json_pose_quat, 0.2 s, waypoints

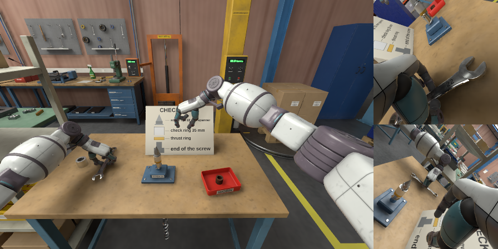R 878 125 231, 15 22 -96, -23 96 18, 21, tips 21 30 153, 22 87 155, 9 54 93. L 771 547 10, 13 2 -99, -25 97 -2, 6, tips 24 -40 133, 27 -77 135, 9 -55 79. Base. Camera 216 13 591, 88 13 -47, 14 -99 0
{"right": {"position": [0.878, 0.125, 0.231], "rotation": [0.087, -0.105, 0.985, 0.103], "gripper": 0.021, "thumb": [0.021, 0.030, 0.153], "index": [0.022, 0.087, 0.155], "middle": [0.009, 0.054, 0.093]}, "left": {"position": [0.771, 0.547, 0.010], "rotation": [0.065, -0.128, 0.990, -0.001], "gripper": 0.006, "thumb": [0.024, -0.040, 0.133], "index": [0.027, -0.077, 0.135], "middle": [0.009, -0.055, 0.079]}, "base": [0.000, 0.000, 0.000]}

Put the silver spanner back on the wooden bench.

{"right": {"position": [0.878, 0.126, 0.232], "rotation": [0.084, -0.104, 0.986, 0.103], "thumb": [0.021, 0.029, 0.153]}, "left": {"position": [0.768, 0.547, 0.009], "gripper": 0.000, "thumb": [0.025, -0.049, 0.129], "index": [0.028, -0.069, 0.131]}}
